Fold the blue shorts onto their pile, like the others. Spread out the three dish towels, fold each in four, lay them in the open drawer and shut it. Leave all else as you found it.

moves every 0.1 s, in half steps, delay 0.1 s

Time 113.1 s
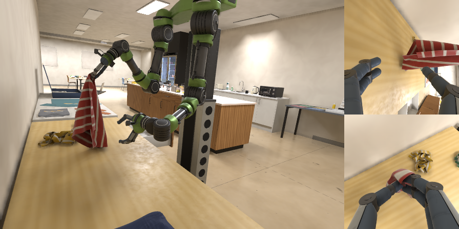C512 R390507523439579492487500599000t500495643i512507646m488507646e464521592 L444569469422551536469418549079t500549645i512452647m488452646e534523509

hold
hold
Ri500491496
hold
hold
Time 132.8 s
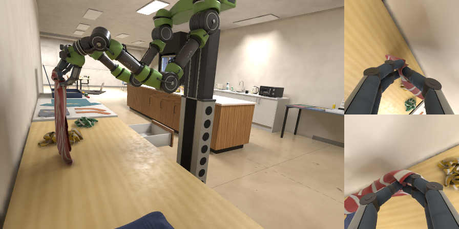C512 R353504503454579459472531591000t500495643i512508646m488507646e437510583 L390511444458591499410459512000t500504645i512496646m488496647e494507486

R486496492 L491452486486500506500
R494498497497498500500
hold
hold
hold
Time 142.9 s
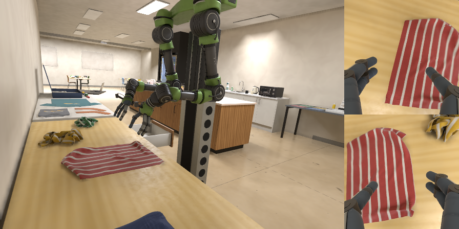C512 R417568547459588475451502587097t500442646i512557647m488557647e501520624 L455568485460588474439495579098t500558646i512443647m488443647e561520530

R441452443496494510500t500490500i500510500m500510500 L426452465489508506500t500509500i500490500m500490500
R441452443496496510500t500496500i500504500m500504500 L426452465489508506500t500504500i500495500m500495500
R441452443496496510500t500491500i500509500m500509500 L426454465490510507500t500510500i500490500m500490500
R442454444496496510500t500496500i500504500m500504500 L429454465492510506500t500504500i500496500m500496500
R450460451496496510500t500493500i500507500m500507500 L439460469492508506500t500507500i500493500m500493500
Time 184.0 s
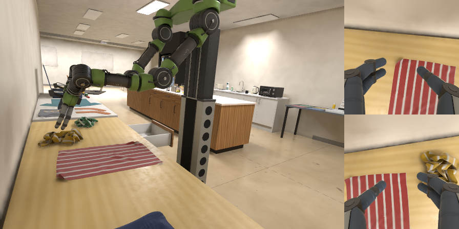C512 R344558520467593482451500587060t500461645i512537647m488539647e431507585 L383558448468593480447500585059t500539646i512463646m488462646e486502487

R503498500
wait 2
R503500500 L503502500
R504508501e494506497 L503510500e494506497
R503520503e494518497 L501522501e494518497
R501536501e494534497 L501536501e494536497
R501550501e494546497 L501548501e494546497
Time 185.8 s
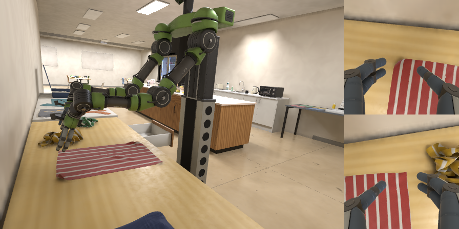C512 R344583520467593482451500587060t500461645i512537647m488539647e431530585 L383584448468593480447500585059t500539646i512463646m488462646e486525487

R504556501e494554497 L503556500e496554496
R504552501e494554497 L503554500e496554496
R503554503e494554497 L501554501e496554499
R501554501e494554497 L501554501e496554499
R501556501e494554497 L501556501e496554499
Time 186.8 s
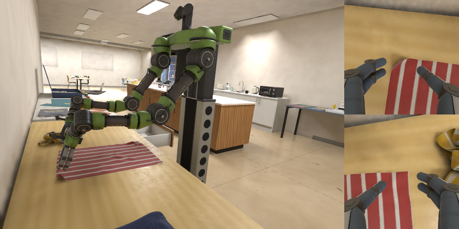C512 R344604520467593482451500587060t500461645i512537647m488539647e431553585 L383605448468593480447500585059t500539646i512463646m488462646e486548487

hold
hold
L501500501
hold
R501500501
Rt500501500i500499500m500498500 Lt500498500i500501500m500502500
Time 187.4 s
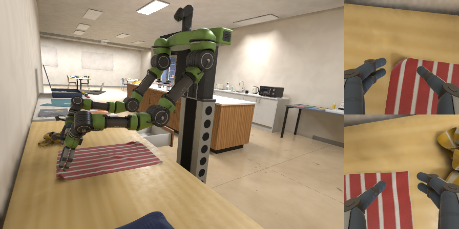C512 R344605520467593482451500587060t500461645i512537647m488539647e431555585 L383605448468593480447500585059t500539646i512463646m488462646e486550487

R503506500503500497500t500503500i500498500 L503504500500500497500t500497499i500502500
R503514500507500495500t500502500 L504512498500500494500t500498500
R503526497511500491500t500503500i500498500m500497500 L504526496500500489500t500496500i500505500m500505500
R501536496515500489500t500512498i500490499m500490499 L505536494499500486500t500494500
R500542494516502488500t500505500i500495500m500495500 L505544491501500484500t500499500i500501500m500501500
R503544494518502489500i500499500m500498500 L505542491501500484500t500496500i500504500m500505500
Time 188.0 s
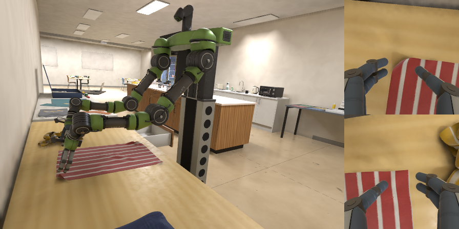C512 R344609520471595486451498587050t500467645i512534646m488534647e429553583 L383609448473594480447503585050t500534645i512467646m488466646e484548486

R503538497512502492500i500500501m500499500 L507538493500500489500t500490498i500508499m500508499
R504530498i500499500m500499500 L506528497t500499500i500501500m500501500
R503524500503500497500 L506522500t500496500i500503500m500503500
R504520501 L504518501t500503501i500499501m500499501
R501518501 L503518503
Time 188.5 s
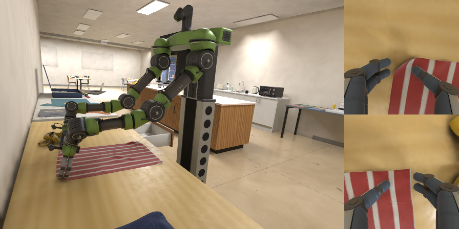C512 R344616519476597494452493587045t500469645i512530647m488530646e425549579 L384616446480596480447507585040t500528645i512471646m488471646e479543484

R501518501 L501518501
R501516501 L501516501
R503514500 L501512501
hold
L504504501
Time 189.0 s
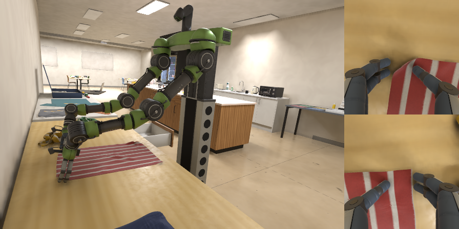C512 R344620519476597494452494587044t500469645i512530646m488530646e424547579 L384620446480596480447507585042t500530645i512470647m488470647e478542483

hold
R503506503t500499501
hold
R503506503501500501500 Lt500501501
Lm500501500
Rt500498501
Rt500500501i500498500m500498500 Lt500499501i500502500m500502500
Rt500503500 L501504501t500497499i500503499m500503499
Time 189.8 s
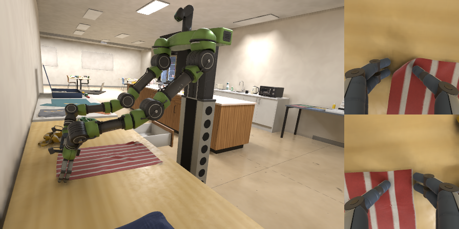C512 R344620519476597493452494587043t500470645i512530646m488530646e424547579 L384620446479596480447506585041t500529646i512471647m488471647e478541483

R503508500t500509498i500493499m500493499 Lt500492498i500506499m500506499
R504508498t500517495i500488497m500488497 L500504503t500486496i500510498m500510498
Rt500521493i500484496m500484496 L502504504t500481494i500514496m500514496
R506504500t500522492i500483495m500483495 L502502507t500479492i500516495m500517495
R507502498t500512496i500489497m500487497 Lt500488496i500511497m500512497
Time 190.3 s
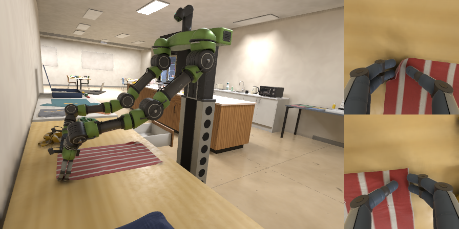C512 R344620518476597494452493587011t500488640i512516643m488517643e424547579 L383620447480596480447507585012t500513641i512483644m488483644e477541483

R507500495t500486507i500509504m500509505 L503498506t500496500i500505500m500506500
Rt500483508i500511505 L502498504t500503503i500500502m500501501
R506498497m500515507 L500498506t500505504i500498502m500498502
R506502500t500496502i500501501m500508504 Lt500508504i500495502m500495502
R504504498t500502500i500498500m500501501 L499498504t500510504i500493503m500493503
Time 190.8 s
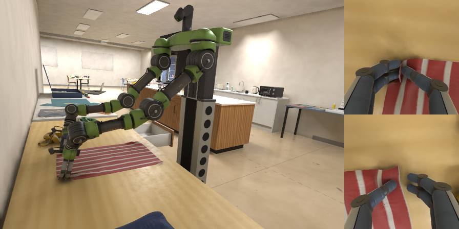C512 R345620517476597494452493587020t500481645i512519646m488517646e424547578 L383620448480596480447507585003t500509642i512489644m488489643e477541483

R504506498t500508497i500493498m500495498 L499500504t500507503i500496502m500495503
R504506498t500516494i500487496m500488496 L499500504t500500501i500499501m500497502
R506506497t500519491i500485494m500484494 L500502506t500493498i500505499m500502500
R506504497t500516493i500487495m500485495 L500502506t500485494i500511496m500509497
R506500497i500491497m500490497 L500502506t500479490i500517493m500516494
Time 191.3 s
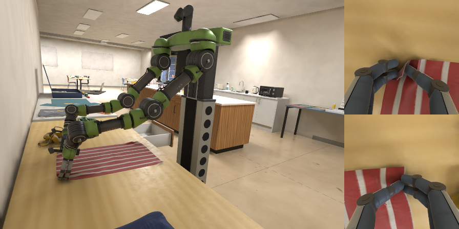C512 R345621517476597494452493587000t500498638i512506642m488506642e424547578 L383620448480596480447507585007t500511643i512487645m488487645e477541484

R506500497t500507498i500492498m500491498 L500502506t500481490i500517493m500517493
R507500495t500510495i500489496m500489496 L499500507m500515494
R507502495t500512494i500489495m500488495 L499502507t500485492i500513495m500515494
Rt500513493i500488494m500487494 Lm500515494
R504504496 L500504506t500484491i500513494
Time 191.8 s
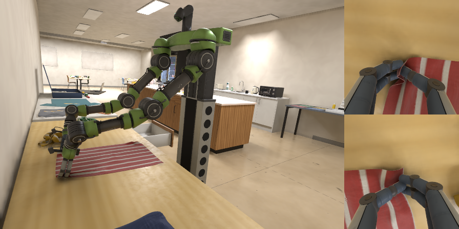C512 R346621516476597494452493587000t500500638i512504642m488504642e424547577 L382620449480596480447507585000t500503640i512495643m488492644e476541484

Rt500492507i500503504m500503504 Lm500516494
L502504504m500516493
Rt500495505i500501503
R501506501t500500502i500497501m500501503 Lm500516493
Rt500502501i500496500m500500502
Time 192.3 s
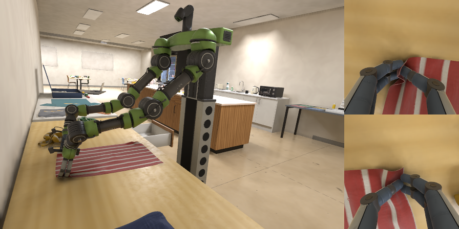C512 R346620515476597494452493587000t500495644i512506647m488504644e424547577 L382620449480596480447507585000t500503641i512495643m488492644e476540484

Rt500503501i500495500m500499502
Rt500504501i500495500m500499502
Rt500497500i500502499m500503501
R501508501t500492499i500505498m500507501
R501504501t500496499i500500498m500503501
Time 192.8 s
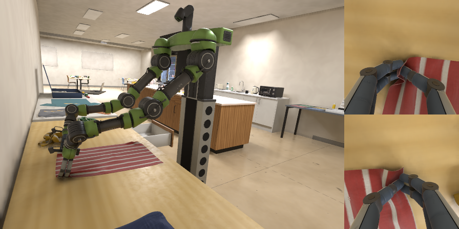C512 R346620515476597494452493587000t500495646i512505647m488504645e424547577 L382620449480596480447507585000t500503641i512495643m488492644e476540484

R503494503t500488500i500507500m500512502
R503486503t500491500i500504500m500512503
R502482504501500499500t500485500i500510500m500518502
R500482503t500495500i500505500m500507500
R497484503501500496500t500495501i500509501m500506500
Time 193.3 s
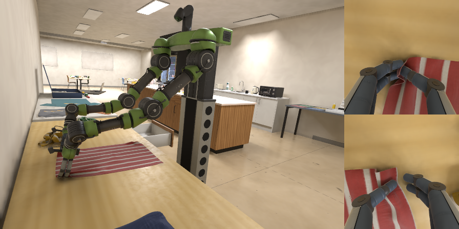C512 R347618516477597494451493587021t500479645i512514646m488519647e425548578 L382620449480596480447507585000t500503641i512495643m488492644e476540484

R497488503501500493500
R499492504502500491500t500495500i500509500m500505500
R497494506504500490500t500498500i500504500m500501500
R497494506504500490500t500493500i500508500m500506500
R497492506502502491500t500498500i500503500m500502500
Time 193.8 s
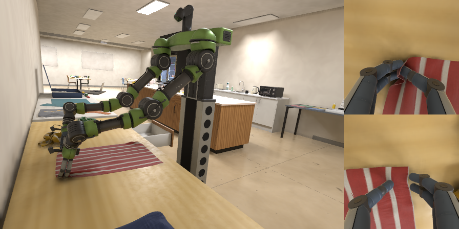C512 R346617517482598496451494587032t500475645i512524647m488524647e421544576 L382620449480596480447507585000t500503641i512495643m488492644e476540484

R499494504504502493500t500494500i500506500m500506500
R499494504503500494500
hold
hold
hold
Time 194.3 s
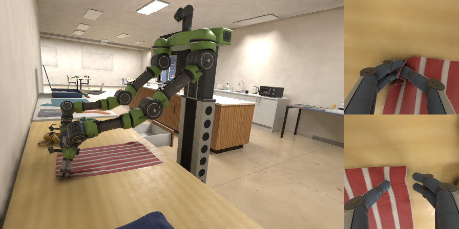C512 R346616517486599498451495587043t500469645i512529647m488529647e419542576 L382620449480596480447507585000t500503641i512495643m488492644e476540484

hold
R502504489t500499500i500501500m500502500
R502512477
R502516477i500501500
R502520486
R503518494
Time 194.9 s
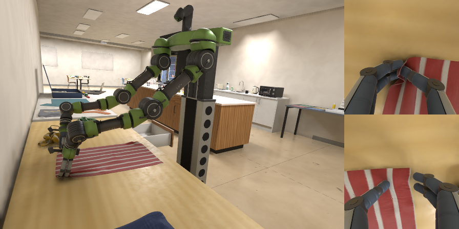C512 R345618514486599498451495587045t500468645i512530647m488531647e417538573 L382620449480596480447507585000t500503641i512495643m488492644e476541484

R503518500
R503512500
hold
hold
Rt500498501
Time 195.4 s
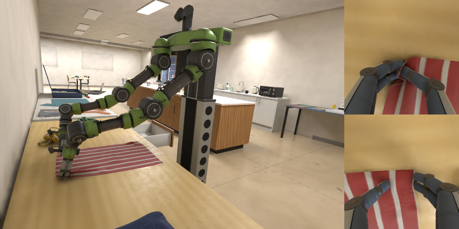C512 R345620514486599497451495587045t500469645i512530647m488531647e416537572 L382620449480596480447507585000t500503641i512495643m488492644e476540484

hold
Rt500497501
Rt500499501i500499500m500499500
R504506501t500503500i500496499m500496499
Rt500502501i500497500m500496500
R506506500t500506499i500495499m500495499
R506506500t500502500i500497500m500497500
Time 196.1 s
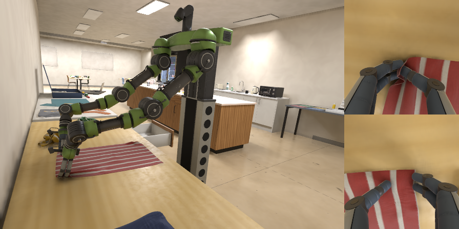C512 R345620513486599497451496587040t500471645i512528647m488528647e416537572 L382620449480596480447507585000t500503641i512495643m488492644e476540484

R507506498504502501500t500505499i500495499m500496499
R507506498t500514496i500489497m500489497
R507506498t500523492i500482495m500482495
R507504498t500523491i500481494m500481494
R506500497501500501500t500515494i500487496m500486496
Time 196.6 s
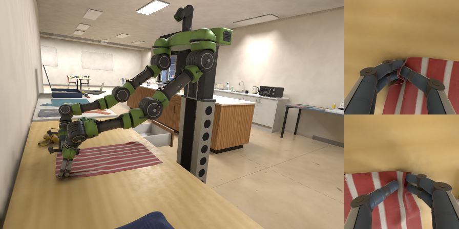C512 R346621513486599498452494587006t500490639i512513643m488513643e416537571 L382620449480596480447507585000t500503641i512495643m488492644e476540484

R506498497503500503500t500506499i500493499m500492499
R507498495t500501501i500497500m500496500
R507498495t500487507i500508504m500508504
R507500495501500501500t500485507i500510504m500509504
R506500497501500501500t500489505i500507503m500507503
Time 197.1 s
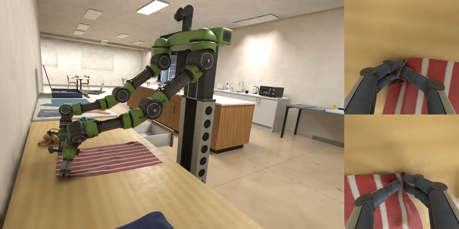C512 R347620511484599500452493587008t500488643i512513645m488512644e417537571 L382620449480596480447507585000t500503641i512495643m488492644e476540484

R507502495504500501500t500499501i500498500m500499500
R507504495t500505498i500492497m500493498
R507504495504500501500t500513495i500486495m500487496
R507504495503500503500t500519491i500482493m500483493
R507502495503500503500t500519490i500484493m500483493
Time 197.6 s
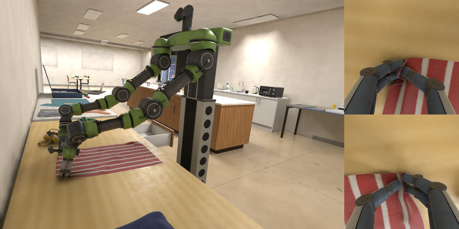C512 R347621510483599502452490587000t500494641i512507643m488509644e417536569 L382620449480596480447507585000t500503641i512495643m488492644e476540484

R507502495t500516491i500486494m500484493
R507502495i500486494m500484493
Rt500516491
hold
hold
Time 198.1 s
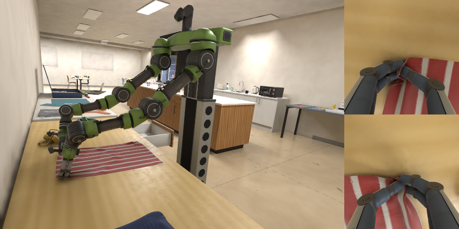C512 R348621509483598503452489587000t500495640i512506643m488508644e418536568 L382620449480596480447507585000t500503641i512495643m488492644e476540484

hold
R509488505493498502500i500486493 L509490505501500501500
R515470511486494503500 L514472508506500503500
R522444520476492508500m500484493 L525444512509498505500
R531418528469490513500 L535418515509500508500t500486492i500512495m500514494
R545408536471490514500 L549410523505500510500t500489495i500509497m500511496
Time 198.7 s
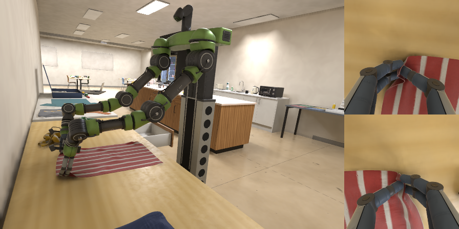C512 R349616510480598495450494586000t500495640i512505643m488508644e423544573 L384616450479596483447504585000t500503641i512495643m488493644e480544485

R557406539477492517500 L559410530499502513500t500487493i500511495m500513494
R563412541485494516500 L567414534493502513500t500484491i500513494m500515493
R565416541489496517500 L568418535491504516500t500482490i500514493m500517492
R565416541491496516500 L570418537489504515500
R567418542491496516500 L570420537489504515500
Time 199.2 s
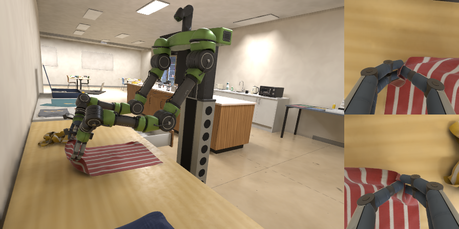C512 R360599517470594481446500584000t500495641i512505643m488507644e439559586 L395599456470593481448500585000t500503641i512495644m488493645e495557492

R571426544494494516500 L574426541488504513500t500482489i500515492
R577436546494492516500 L578438545486506512500
R583450549496490516500 L584450550488510510500
R589458551496490516500 L589460551486512509500
R592466554499488516500t500517491 L592466554488512508500
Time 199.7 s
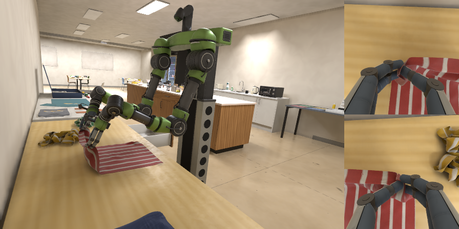C512 R374586526461589475442497581000t500495641i512505643m488507644e453567594 L410586464460588475452503588000t500503641i512495644m488493645e510565500

R593468555499488516500 L594468554486512506500
R593468555499488516500 L594468554486512506500
R593468555499488516500m500484492 L594470554485512508500
R593472555499488516500i500486493 L593474555486512506500
R593478555501486514500 L593480555486514506500t500484491i500513494m500516493
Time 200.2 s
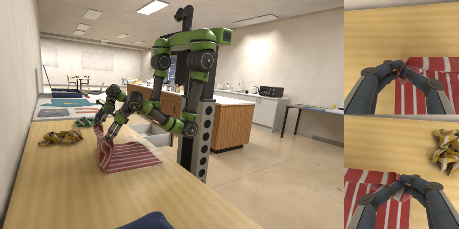C512 R394579537453583471436490576000t500495641i512505643m488508644e474571606 L429579475453583470459510591000t500503641i512495644m488493645e530571512

R592496554503484511500 L593496555487516502500t500489495i500508496m500511495
R593512553507482510500 L592512554489516498500t500495498i500504498m500507497
R591526551509482508500 L592526554488518495500
R592532554512482508500 L590532553490518493500t500495498i500504498m500507497
R592534554512482508500 L592534554488518492500
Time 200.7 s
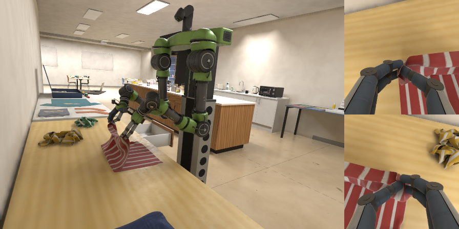C512 R410580546451581468429484569000t500495641i512505643m488508644e489570615 L446580484450581469469517593000t500504642i512494644m488492645e545571520

R592534554512482508500 L592534554488518492500
R592534554510482507500 L592534554488518492500
R590534553512482505500 L591536551490518491500
R586544551513482504500 L587544550491518489500
R580552546514482502500 L581554547491518489500
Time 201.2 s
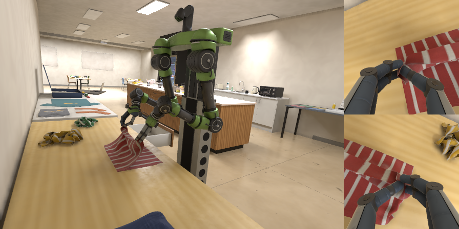C512 R428587556450581469422475558000t500495641i512505643m488508644e508564628 L463587494450581469481526595000t500504642i512494644m488492645e566566529

R574564543514482502500m500483492 L573564545494518489500
R570570539514482499500 L570572542495518487500
R570576539514482499500 L567576542497518486500
R567578537514482499500 L565578541495518485500
R565580535514482499500i500486493 L563580541495518485500
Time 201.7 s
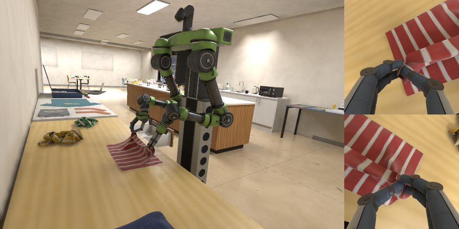C512 R442599565453583470416470546000t500495641i512505643m488508644e520555641 L478600503453583471495531595000t500504642i512494644m488492645e583558535

R561580531515482498500 L558580537495518485500
R551572528513484498500 L548572530497516489500
R539558520510488498500 L536558522498512490500
R523538513507492498500 L522538515
R513520507 L512520508
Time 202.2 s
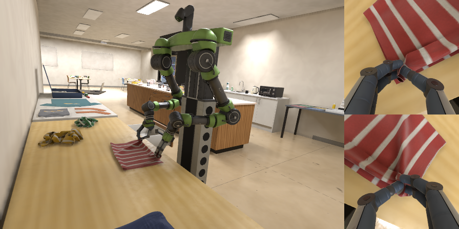C512 R453614570457586473412467534000t500495641i512505643m488508644e521549652 L488614509457586473508533594000t500504642i512494644m488492645e592552533

hold
hold
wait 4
R496500499
hold
hold
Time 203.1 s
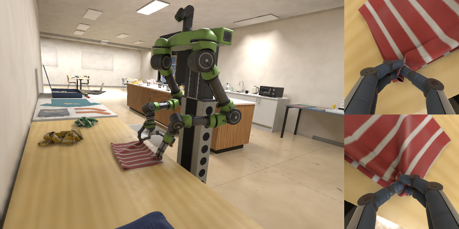C512 R454615571458587474411467532000t500495641i512505643m488508644e520549653 L489616510458587474509533594000t500504642i512494644m488492645e593552532

hold
hold
R499500499502494504500 L499500499496506499500
R499502499505488507500 L499500499491512498500
R499502499509480511500 L499502499484522496500
R499502499512472514500 L499502499480528495500
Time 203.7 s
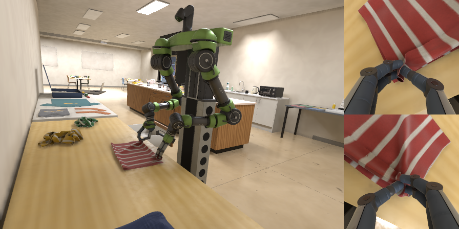C512 R453615571457586473411465530000t500495641i512505643m488508644e519549653 L489616510458586473511535593000t500504642i512494644m488492645e593552531

R497502500514468518500 L499502499477534495500
R497502500515464519500 L499502499476536494500
R497502500516464521500 L499502499476536494500
R497502500516464521500 L499502499476536494500
R496502499516464521500 L498500496476534494500
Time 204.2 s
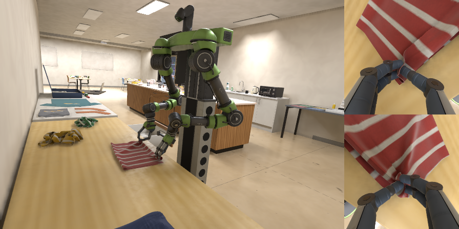C512 R453616570453584472412454507000t500495641i512505643m488508644e513550657 L489616510454584470532547582000t500504642i512494644m488492645e594553524

R496500499516464521500 L500500497474534493500
R496500499516464521500 L500502497474536493500
R497500500515466519500i500487494m500484493 L499502499476534494500i500505498m500507497
R497500500512472516500t500514493i500489495m500486494 L500502497480530495500t500498499i500503499m500505498
R497500500510478512500t500513493i500490495m500487494 L500500497484522496500t500505502i500497501m500499500
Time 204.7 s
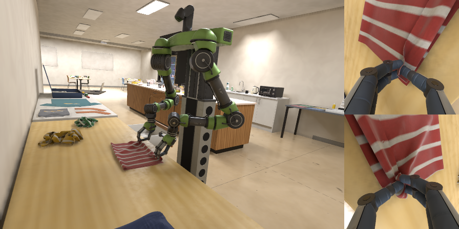C512 R452616570449580469420443481000t500495641i512504643m488508645e504551661 L489616509450580468552558563000t500504642i512494644m488492645e593553516

R499500501506486508500t500508496i500494497m500491496 Lt500510503i500493502m500495501
R497498503t500497502i500504501m500501500 L503498497t500512504i500491502m500493501
Rt500489504i500511503m500508502 L501496499t500511502i500491501m500492501
R497496503t500487505i500511503m500509502 L503496497499502499500t500506501i500495501
Rt500486503i500512502m500511501 Lt500505500i500495500m500495500
